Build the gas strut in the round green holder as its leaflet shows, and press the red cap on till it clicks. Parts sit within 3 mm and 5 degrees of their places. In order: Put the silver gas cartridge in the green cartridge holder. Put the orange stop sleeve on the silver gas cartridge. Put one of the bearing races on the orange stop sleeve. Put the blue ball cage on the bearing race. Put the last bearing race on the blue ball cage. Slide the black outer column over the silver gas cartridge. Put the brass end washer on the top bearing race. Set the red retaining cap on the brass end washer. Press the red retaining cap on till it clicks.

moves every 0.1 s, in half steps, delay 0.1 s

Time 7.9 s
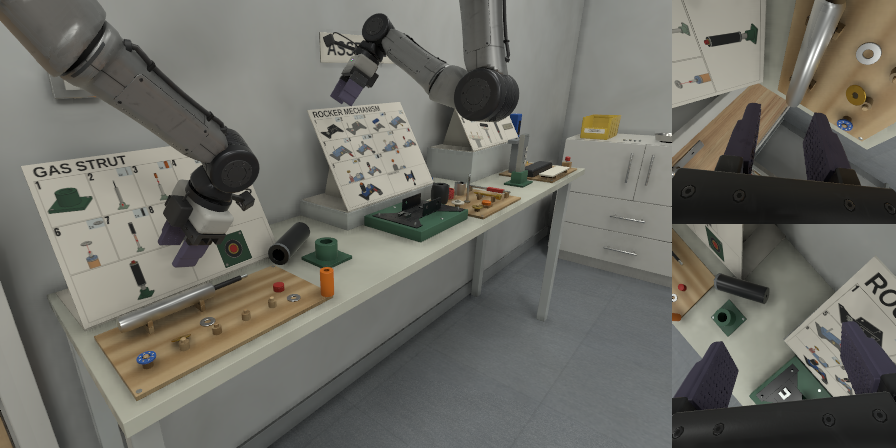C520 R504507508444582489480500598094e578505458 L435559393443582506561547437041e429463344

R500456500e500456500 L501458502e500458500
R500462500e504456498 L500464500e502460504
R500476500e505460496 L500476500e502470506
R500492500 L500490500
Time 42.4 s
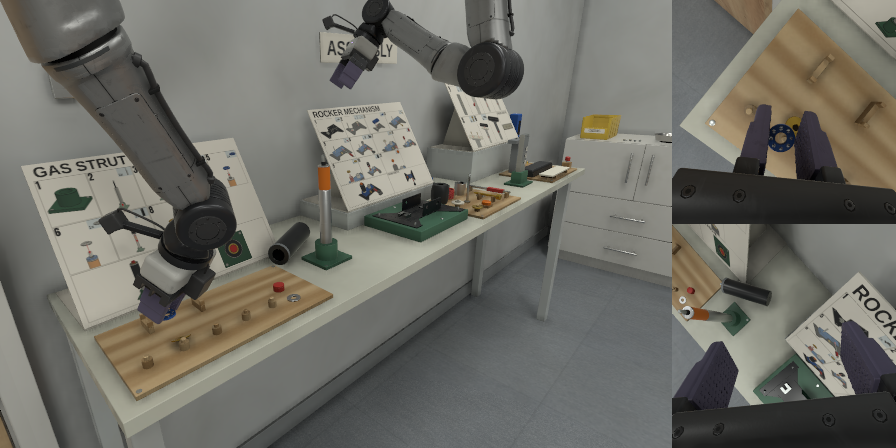C520 R504500508444582489480500598094e579496457 L438571378449584519535501594025e443461334

L554452573502540499500
L550456570500540500500
L551460566500538500500
L550460564502538499500e486498512
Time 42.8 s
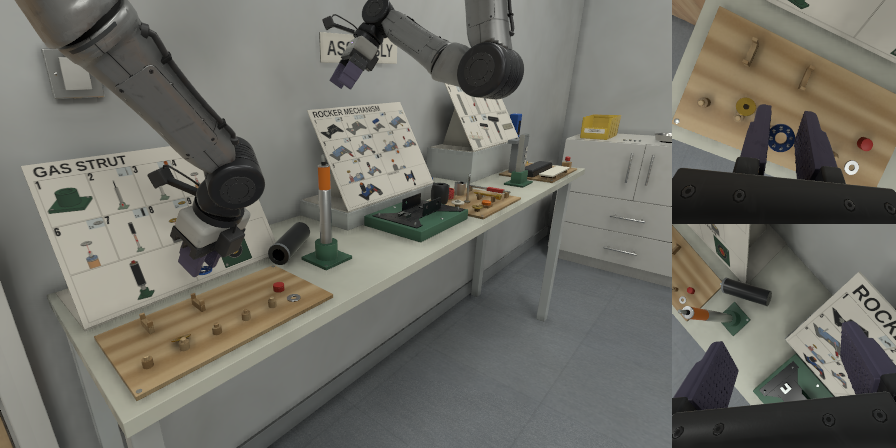C520 R504500508444582489480500598094e579496457 L448562391455584530557501582025e441459334

L549462562502538499500e484498515
L545462564500538500500
L547464563500538500500
L548466560500540500500
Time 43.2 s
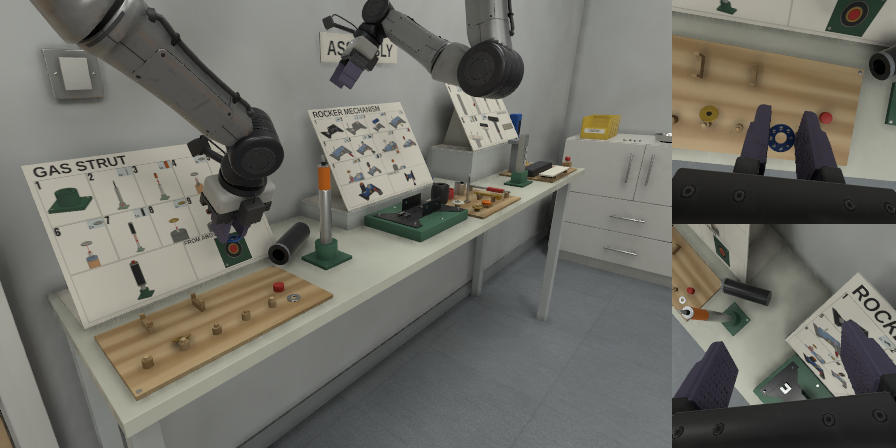C520 R504500508444582489480500598094e579496457 L457554404465584541577500564025e438459337

L548466560500538500500
L546466561500538500500
L547466563502538499500
L547466563502538499500
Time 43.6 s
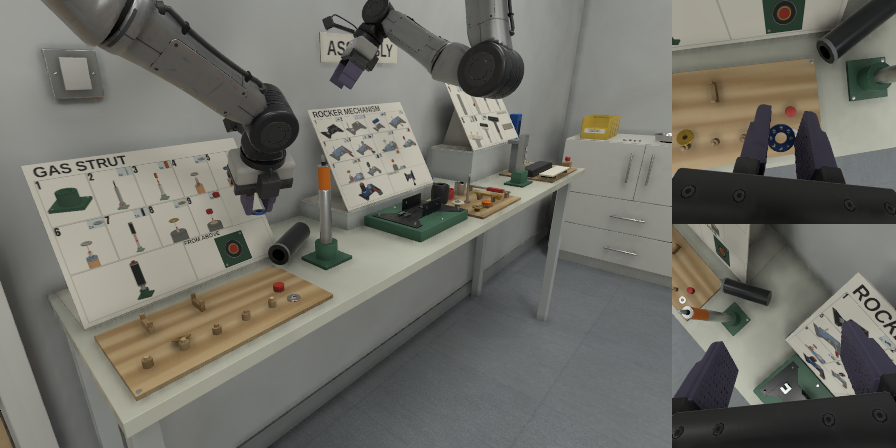C520 R504500508444582489480500598094e579496457 L469546418479584550593500537025e436461343

L550464564500538500500
L554462569500538500500
L555462572500538500500e475520571
L557462576500538500500
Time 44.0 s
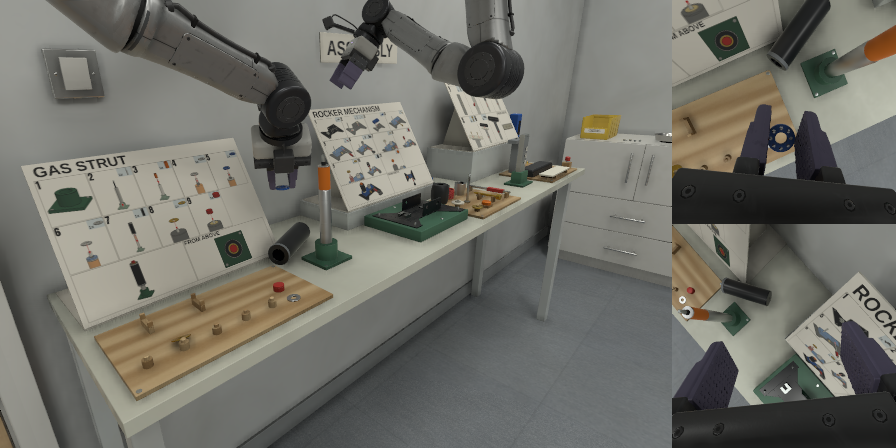C520 R504501508444582489480500598094e579496457 L479539432493584554599501511025e431464354

L559462582500536500500
L560464584499532498500
L550472575499526498500
L535482559500518500500
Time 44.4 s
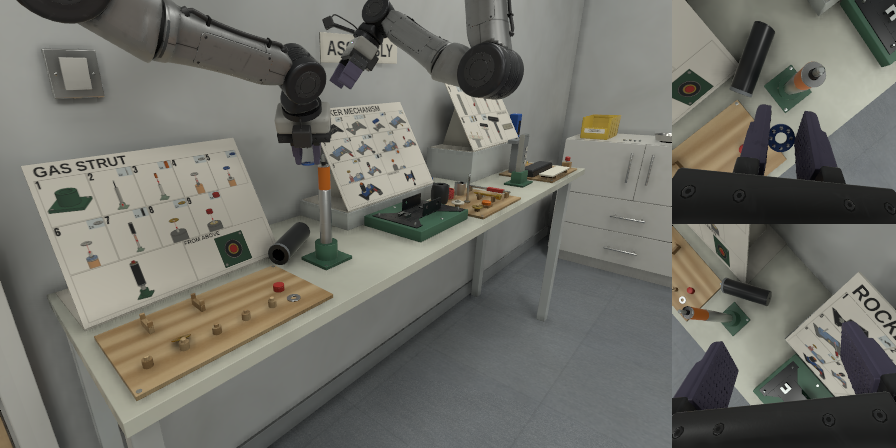C520 R504500508444582489480500598094e579496457 L491531448506584554599500488025e428469373

L520492537500510500500
L509496516
L502498504
L499500498500500500500
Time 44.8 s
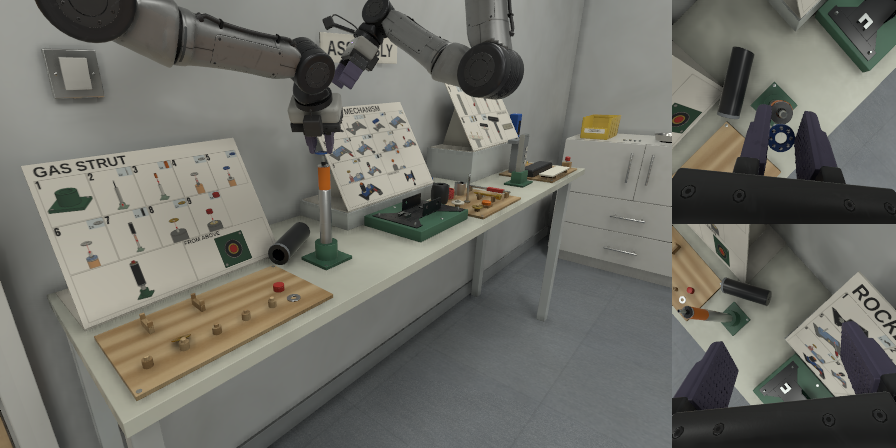C520 R504500508444582489480500598094e579496457 L494530453509584554599500484025e428470379

hold
hold
L503500514498500501500
L504500526496502502500
